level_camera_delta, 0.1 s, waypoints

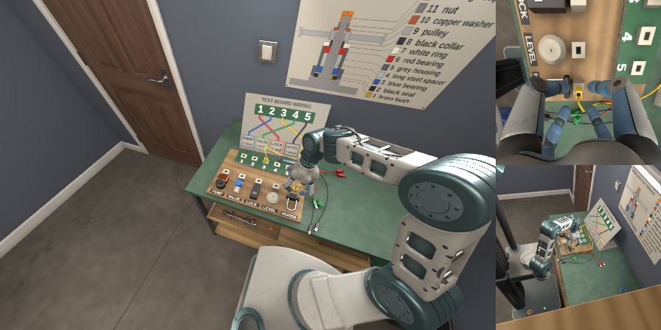R 210 610 364, -1 100 0, 90 0 43, 50, tips 0 -34 157, 35 0 157, 0 35 158, -35 0 157. Base. Head 20 52. Camera 706, 0 79 61, 100 0 0

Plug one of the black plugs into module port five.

R500491500500500499501t500500500i499500500m500500500r500500500 B500500500 E498499
